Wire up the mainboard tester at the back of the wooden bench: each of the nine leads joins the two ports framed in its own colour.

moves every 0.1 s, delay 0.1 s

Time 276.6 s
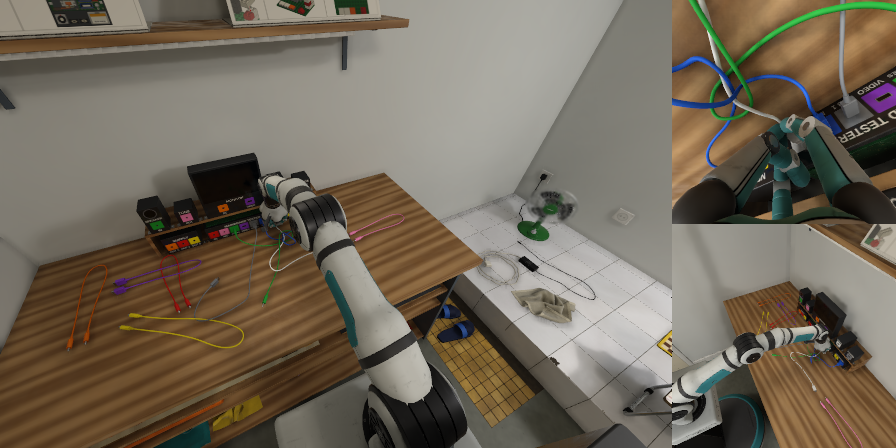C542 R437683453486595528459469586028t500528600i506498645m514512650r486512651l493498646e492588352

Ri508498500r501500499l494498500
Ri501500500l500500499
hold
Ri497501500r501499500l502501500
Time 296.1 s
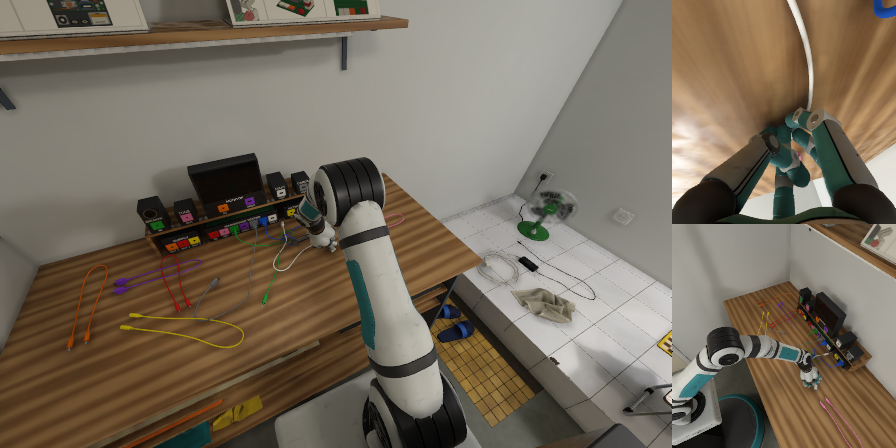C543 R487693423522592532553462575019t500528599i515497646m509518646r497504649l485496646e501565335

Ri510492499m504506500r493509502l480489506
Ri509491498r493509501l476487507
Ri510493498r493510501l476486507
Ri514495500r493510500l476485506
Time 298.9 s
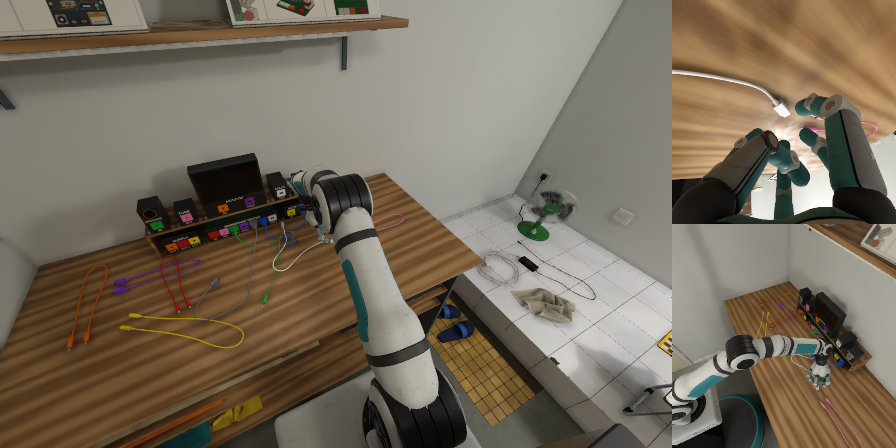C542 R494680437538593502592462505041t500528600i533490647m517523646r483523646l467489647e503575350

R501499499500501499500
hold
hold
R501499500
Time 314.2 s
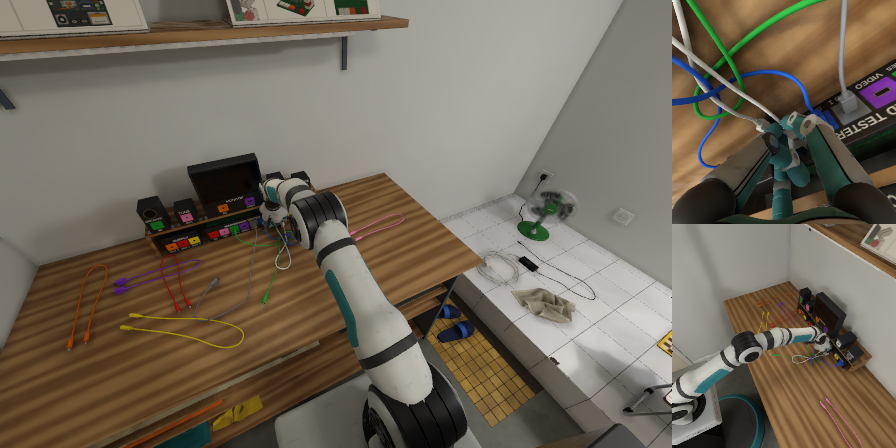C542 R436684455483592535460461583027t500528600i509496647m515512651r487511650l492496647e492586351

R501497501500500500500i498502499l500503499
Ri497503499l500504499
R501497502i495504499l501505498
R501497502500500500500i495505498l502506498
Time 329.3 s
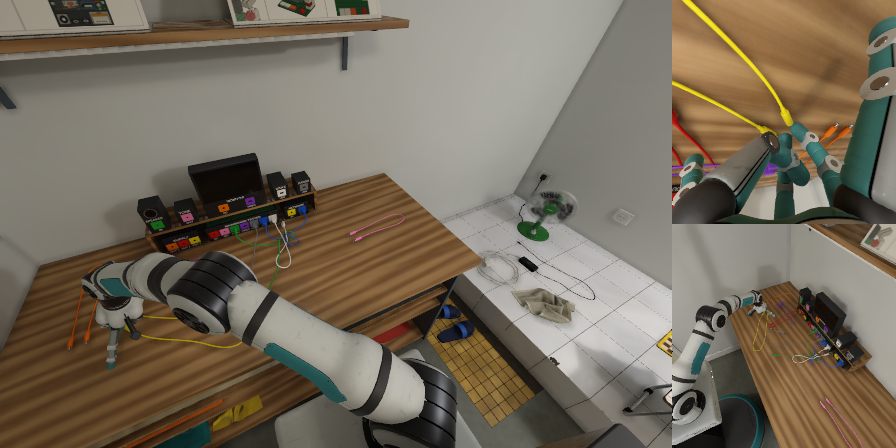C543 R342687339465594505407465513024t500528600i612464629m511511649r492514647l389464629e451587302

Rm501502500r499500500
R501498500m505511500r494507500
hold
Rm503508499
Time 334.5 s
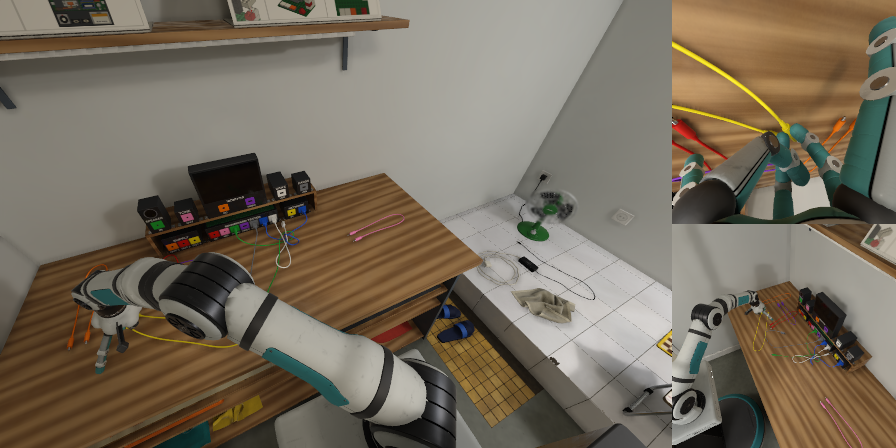C543 R343687337468594512412466533022t500528600i612464629m510510647r490511647l389464629e451585299

Rm490500497r510498496
hold
hold
Rm497502500r502503500
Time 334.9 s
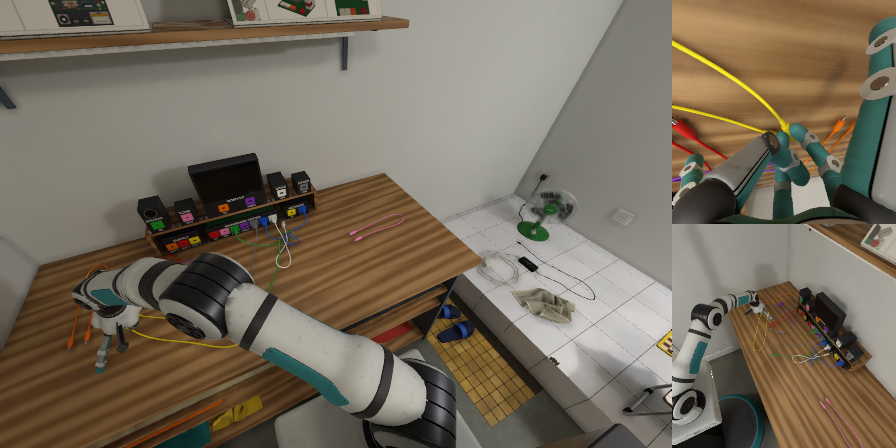C543 R343687337468594512412466533021t500528600i612464629m510510647r490509647l389464629e451585299

Rm496503499r503505500
Rm494504499r505507500
Rm493504499r506505499
Rm492502498r508502498
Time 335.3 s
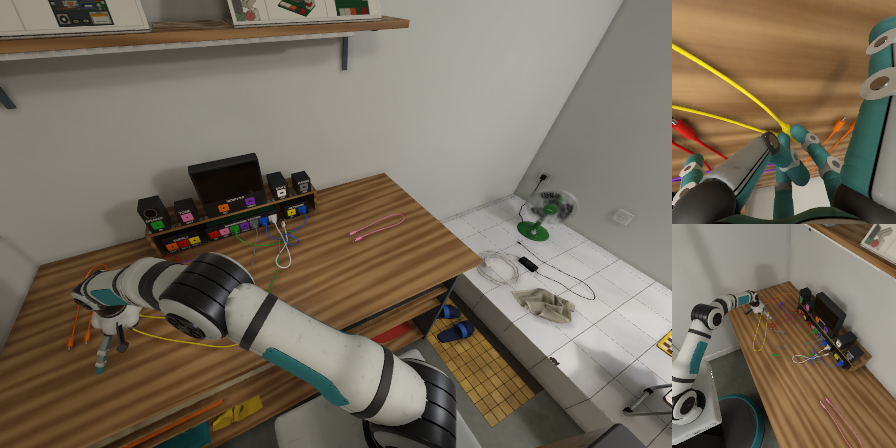C543 R343687337468594512412466533024t500528600i612464629m510512647r490513648l389464629e451585299

Rm491499497r509497496
hold
R501501499
R501506499
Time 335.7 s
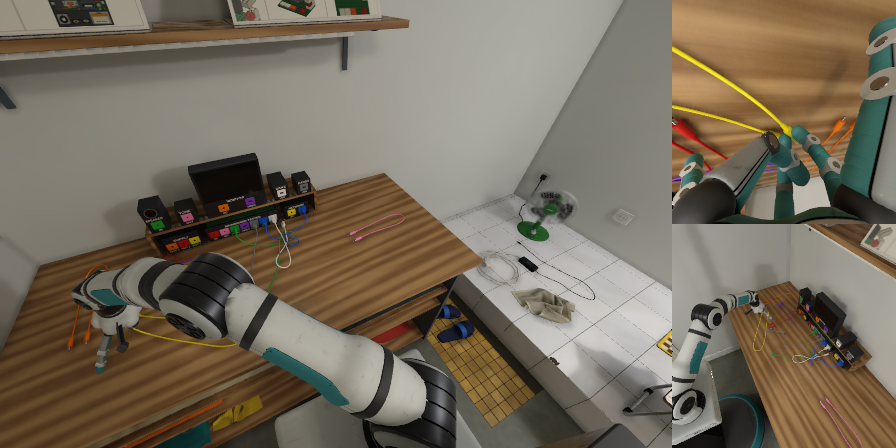C543 R343687337468594512412466533028t500528600i612464629m510515648r490516648l389464629e451585299

R501509500
R501510500
R501508500
R501506499
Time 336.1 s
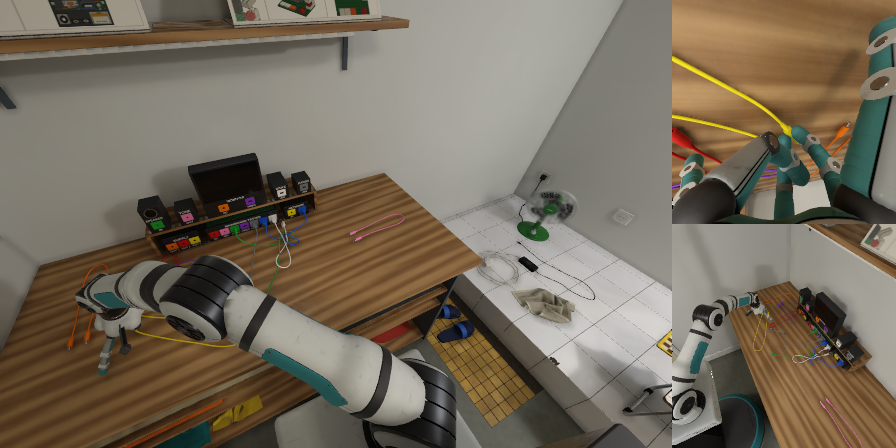C543 R343691337468594512412466533028t500528600i612464629m510515648r489516648l389464629e450587299

R502503499
R502502499
hold
hold
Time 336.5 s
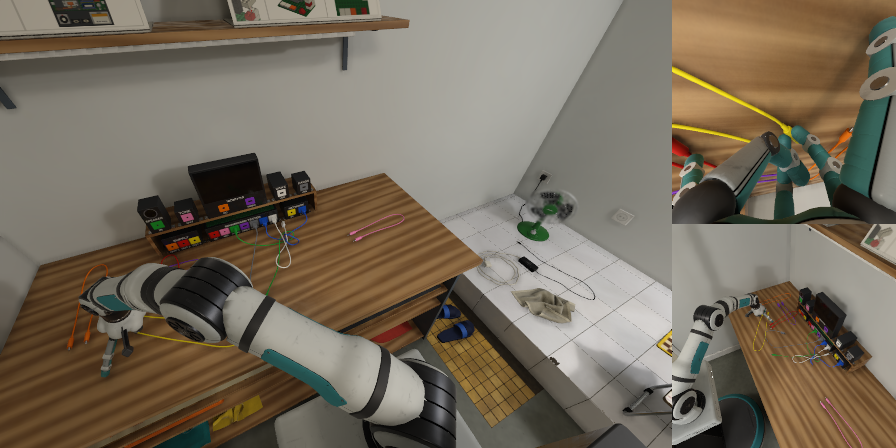C543 R343693337468594512412466533028t500528600i612464629m510515648r489516648l389464629e449588299

Rm499497499r502496499
Rm503504500r499500500
Rm503504500r498502500
Rr498504500
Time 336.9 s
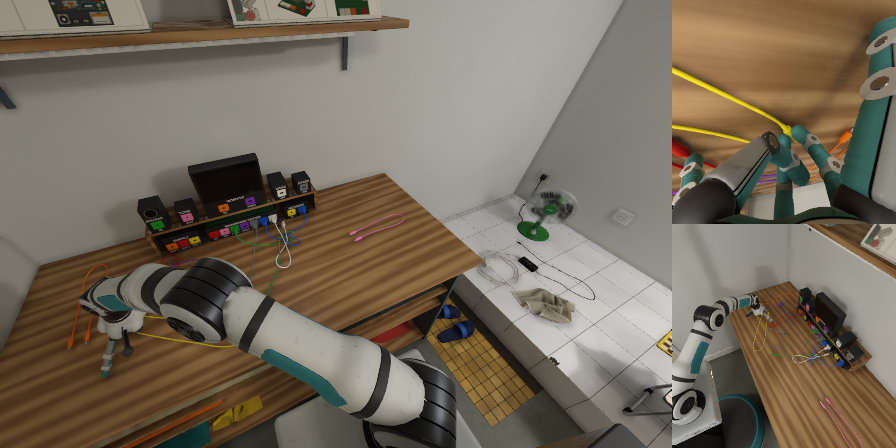C543 R343693337468594512412466533027t500528600i612464629m510515648r489515648l389464629e449588299

R501499500m502503500
hold
hold
Rm501500499r499501499
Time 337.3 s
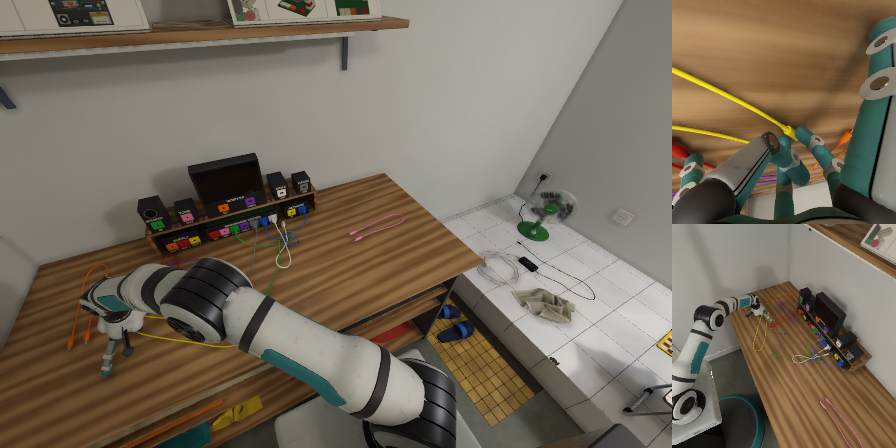C543 R343694337468594512412466533033t500528600i612464629m513519648r487518648l389464629e449588299

Rm501500499
Rr499501499
hold
hold
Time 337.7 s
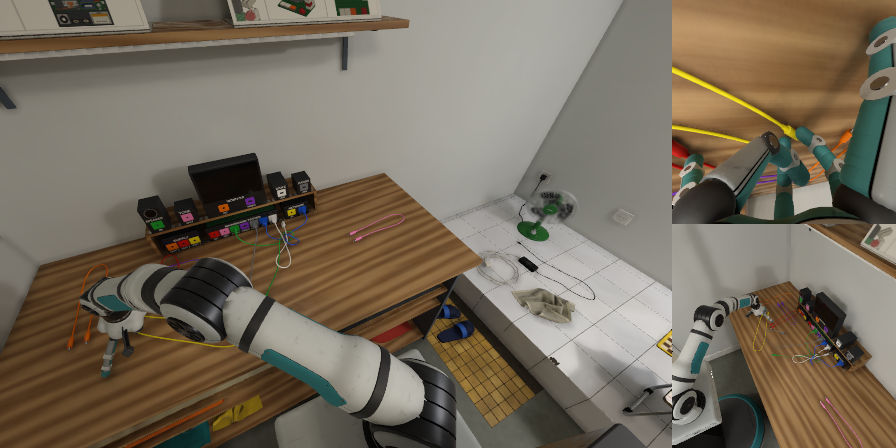C543 R343694337468594512412466533034t500528600i612464629m514519647r487519647l389464629e449588299

Rr499500500
R501500499
R501501499
R501502499
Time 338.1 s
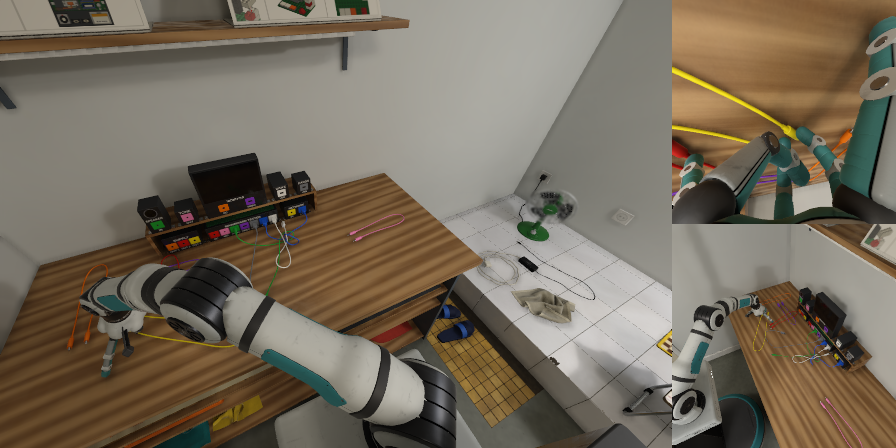C543 R343694337468594512412466533035t500528600i612464629m514519647r486519647l389464629e449588299

R501501499
hold
hold
R502499500m497496500r503496500
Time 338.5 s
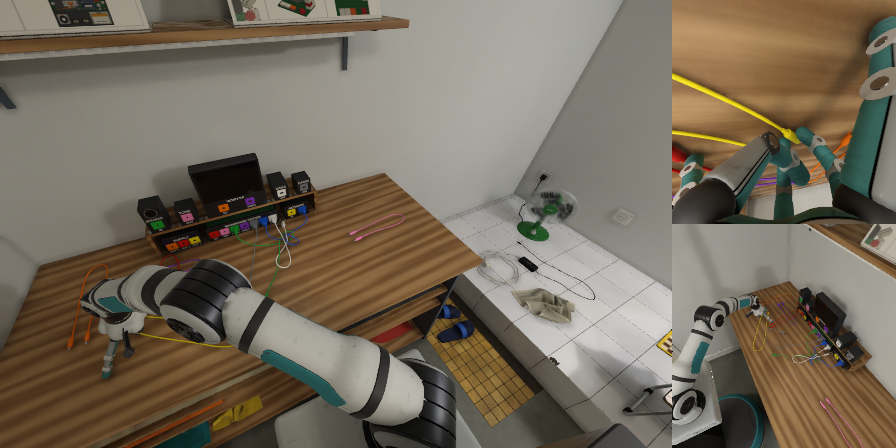C543 R343695337468594512412466533035t500528600i612464629m514519647r486519647l389464629e449589299

hold
hold
Rm497496500r503496500
Rm497496500r503496500
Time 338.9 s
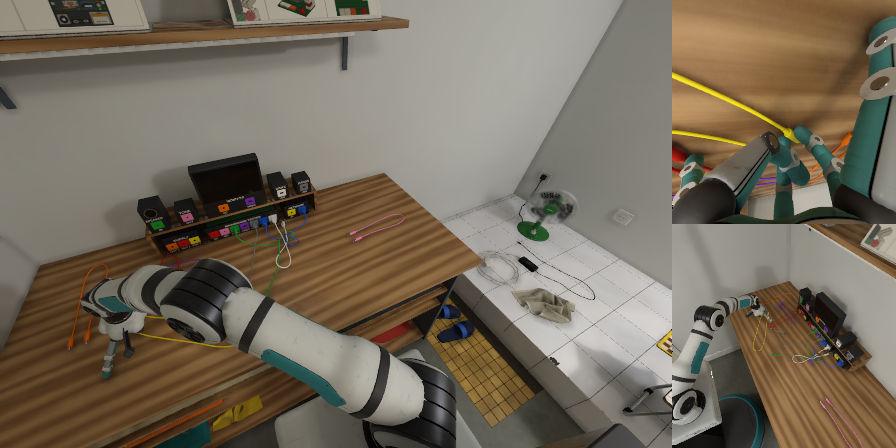C543 R343695337468594512412465533031t500528600i612464629m513517647r488517647l389464629e449589299

hold
Rm496497500r504497500
Rm495496499r505496499
Rm493496498r506496498
Rm491494496r509494496
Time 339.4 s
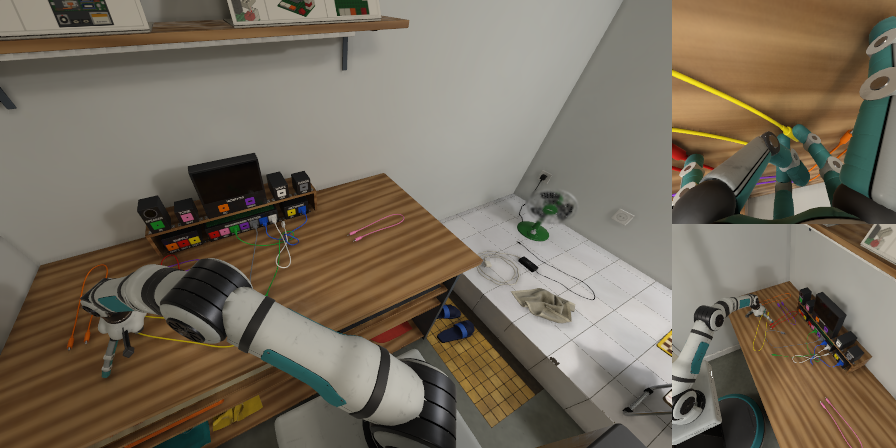C543 R343694337467594512412465533028t500528600i612464629m512515649r488515649l389464629e449588299

Rm490494495r510493495
R502502499m490494495r510494495
Rm489495495r510495495
R502501499
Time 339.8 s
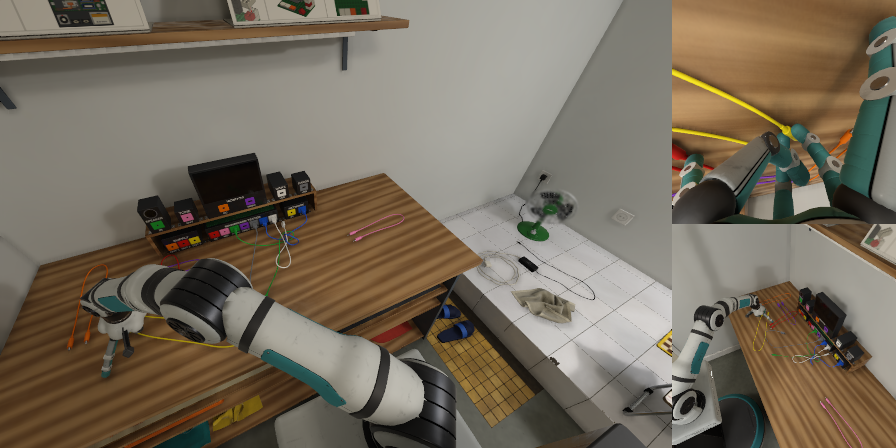C543 R342694337467594513412465533025t500528600i612464629m511513648r489513649l389464629e449588299

R502500499r508497497
R502499499m490496496
R502497499
R502495499
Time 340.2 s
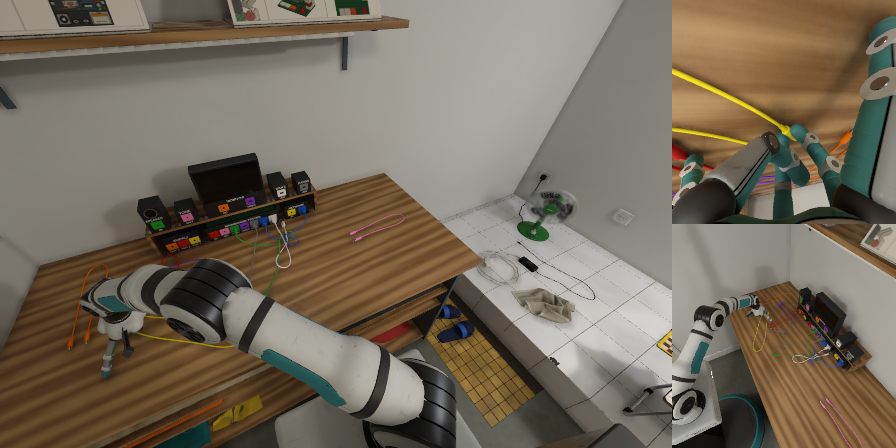C543 R343694337468594512412465533024t500528600i612464629m510512648r489512648l389464629e449588299

R502493499
R502491500
R501488500
R501486500
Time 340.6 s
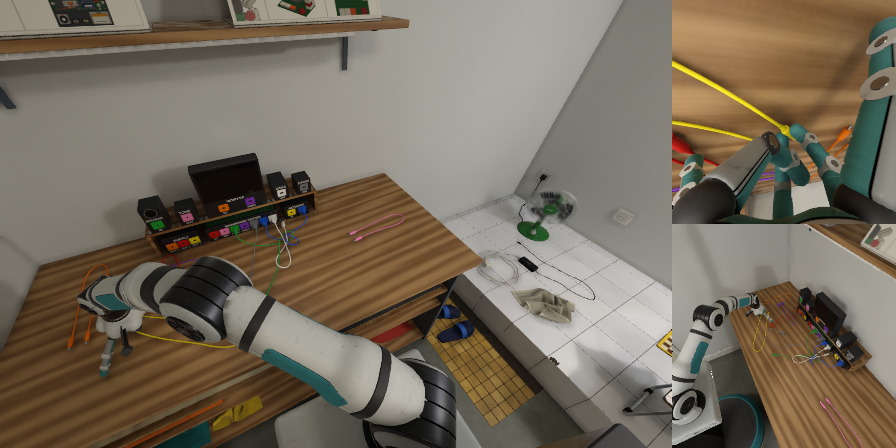C543 R343692337468594512412466533024t500528600i612464629m510511648r488511648l389464629e450587299

R501485499
R501490499
hold
hold
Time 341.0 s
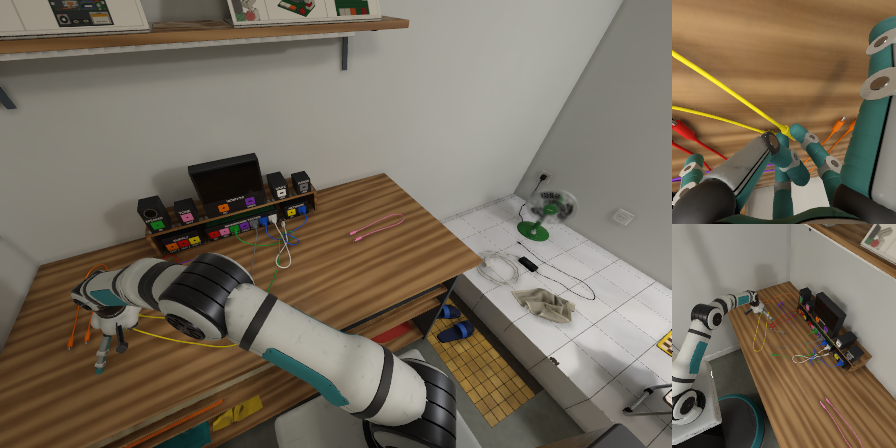C543 R343687337468594512412466533024t500528600i612464629m510511648r488511648l389464629e451585299

Ri499500500l502500501
Ri490503508m490496496r509498497l509503507
Rl510503507
Ri490503507m490496495r509497496l510503507
Ri490503506l510503506
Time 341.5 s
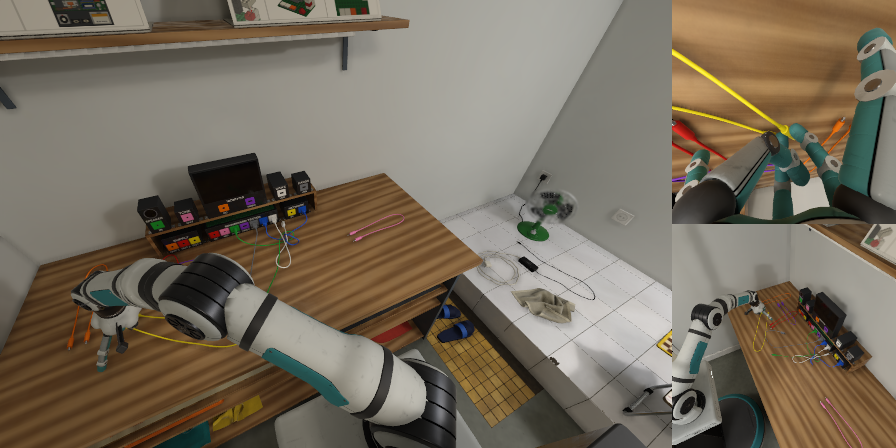C543 R343687337468594512412466533023t500528600i604466636m510511648r488511648l397466635e451585299

Ri490503506l510504506
Ri489503506l510504506
Ri489503505r509499497l511504505
Ri489504505l511503505
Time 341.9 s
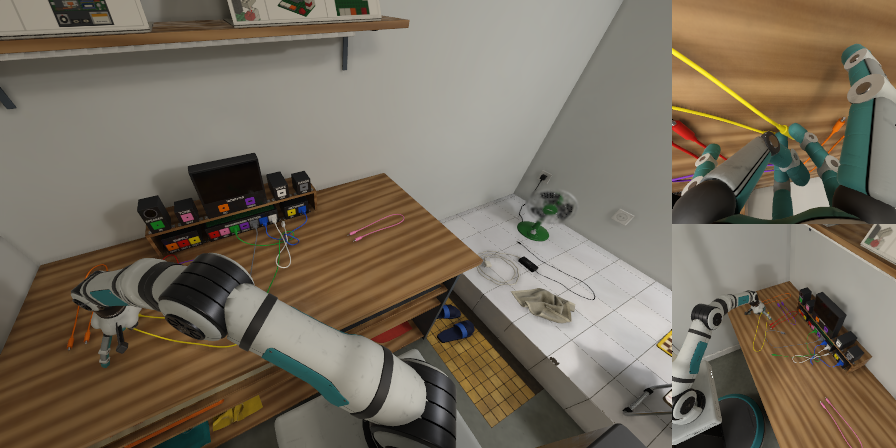C543 R343687337468594512412466533022t500528600i592470642m509510647r488510648l408470642e451585299

Ri489504504l511503504
Ri489504504l511503504
Ri489504503l511504503
Ri498501499l503501500
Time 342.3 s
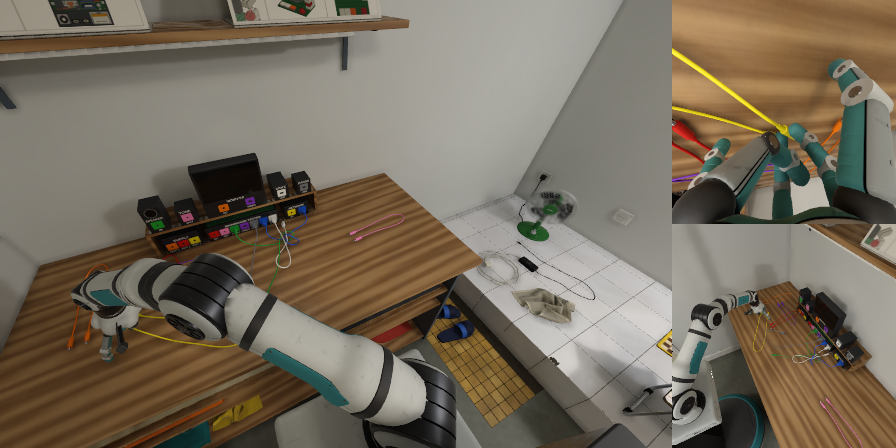C543 R343687337468594512412466533022t500528600i579474647m509510647r488510648l421474647e451585299

Ri489504502l511504502
Ri489504502l511504502
Ri493502502l507502502
Ri494502502l505502502
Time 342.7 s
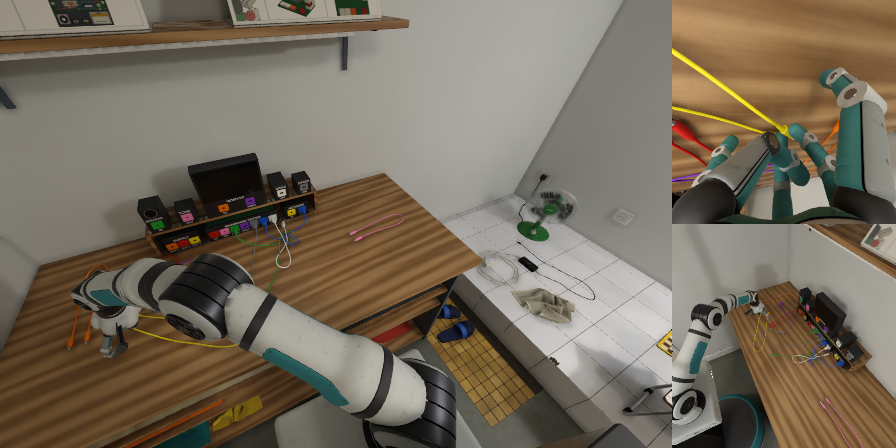C543 R343687337468594512412466533022t500528600i570477649m509510647r488510648l430477649e451585299

Ri495501502m491498497l505501502
Ri494502502l506502502
Ri493502502l507502502
Ri492502502r509498497l507502502
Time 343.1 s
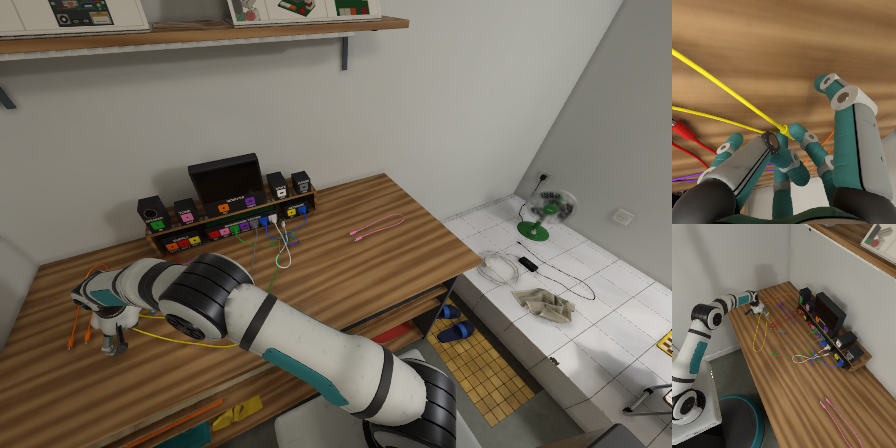C543 R343687337468594512412466533022t500529600i563480651m510510648r488510648l437480651e451585299

hold
hold
hold
Ri504499498l496499498
Ri489504500m490497496l512504500
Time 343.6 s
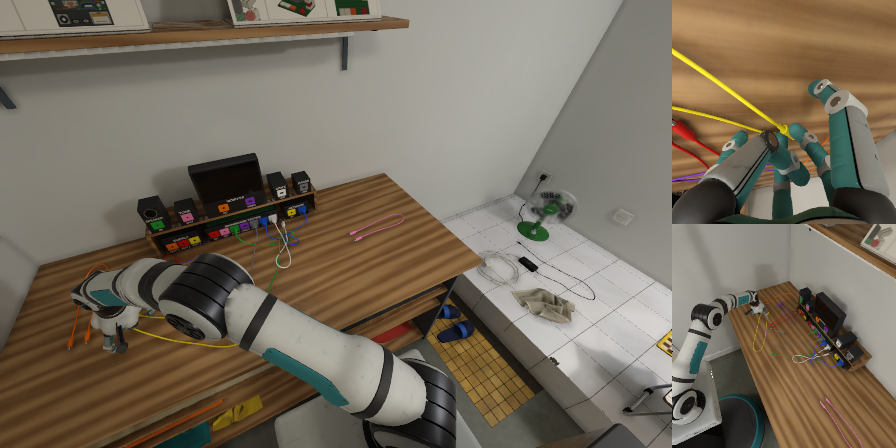C543 R343687337468594512412466533022t500529600i556481653m510510648r488510648l443481653e451585299

Ri491503501m490496496r509497497l509503501
Ri493502501m490496495r509497496l507502501
Ri493502500l507502500
Ri492503500l508503500
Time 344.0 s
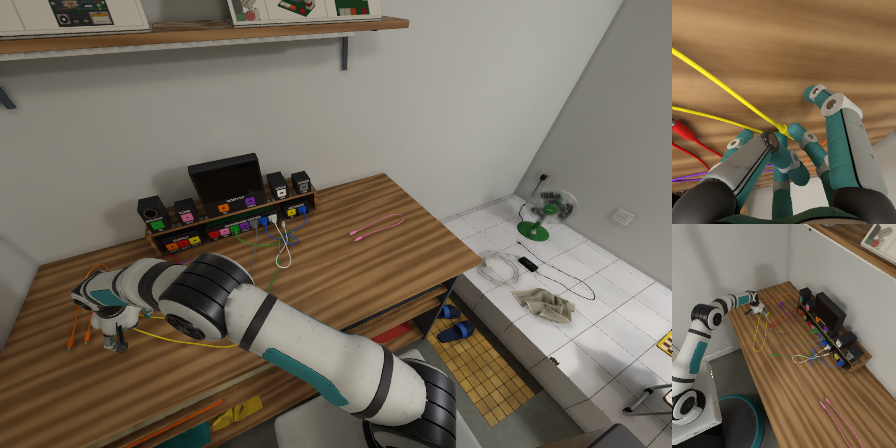C543 R343687337468594512412466533021t500528600i549484653m509509647r488509647l451484653e451585299

Rm491498496r509499497l508503500
Ri493503500m491499497l507503500
hold
hold
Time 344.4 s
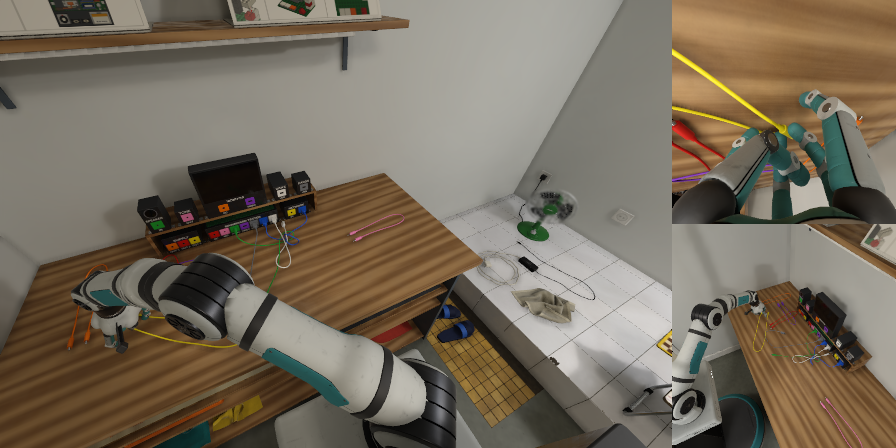C543 R343687337468594512412466533021t500529600i540487653m509508647r488508647l459487653e451585299

Ri489503498l511503498
Ri492502500r509498497l508502500
Ri493502500l507502500
Ri493502500l507502500
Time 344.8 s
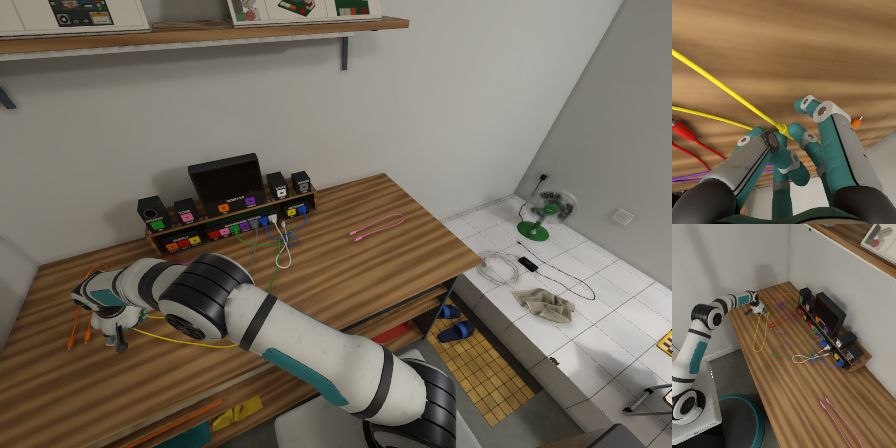C543 R343687337468594512412466533021t500528600i532489653m509508647r488508647l467489653e451585299

Ri492503498r509497496l508503498
Ri491503498l509503498
Ri491503497l509503497
hold
